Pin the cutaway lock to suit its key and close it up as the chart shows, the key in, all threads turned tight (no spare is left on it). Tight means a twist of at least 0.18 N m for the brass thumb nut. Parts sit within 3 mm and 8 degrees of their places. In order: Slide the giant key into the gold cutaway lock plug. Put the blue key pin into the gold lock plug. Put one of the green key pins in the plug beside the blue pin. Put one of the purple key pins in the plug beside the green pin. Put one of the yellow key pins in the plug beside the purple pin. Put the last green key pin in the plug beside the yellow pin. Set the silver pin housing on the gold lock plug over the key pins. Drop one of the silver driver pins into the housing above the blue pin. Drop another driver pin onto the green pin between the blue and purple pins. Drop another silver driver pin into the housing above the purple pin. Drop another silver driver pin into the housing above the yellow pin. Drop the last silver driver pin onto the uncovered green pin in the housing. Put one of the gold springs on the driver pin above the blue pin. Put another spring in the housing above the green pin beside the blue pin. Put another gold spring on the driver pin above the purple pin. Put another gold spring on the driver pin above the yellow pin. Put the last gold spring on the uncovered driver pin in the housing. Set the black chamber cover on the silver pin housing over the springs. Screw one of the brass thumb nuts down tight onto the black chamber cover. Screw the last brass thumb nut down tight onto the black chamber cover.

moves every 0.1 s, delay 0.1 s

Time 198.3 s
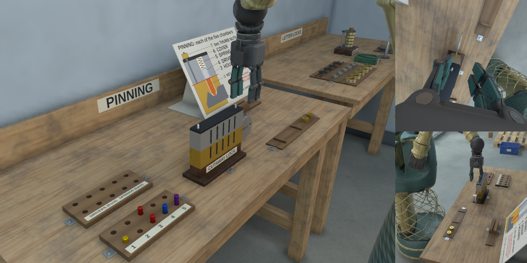C527 R533593487500600500577500436046e556472385

R539513531e513500535
R539513531e513501535
R538514531e514503535
R538514531e515504535
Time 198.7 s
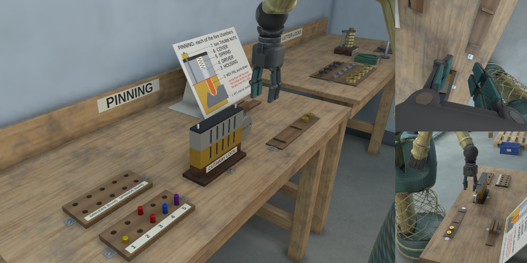C527 R550599501500600500577500436046e562472401

R538514531e516505535
R539514530e517506535
R538516530e518508535
R537516531e518509536
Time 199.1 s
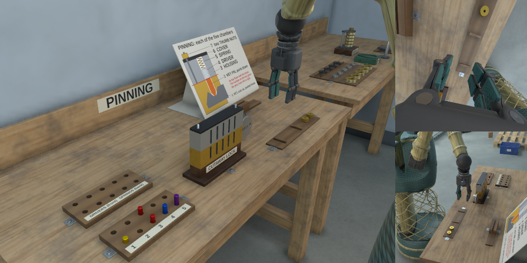C527 R567606515500600500577500436046e570474417

R537518530e518511536
R537519529e518512535
R536522528
R534524528
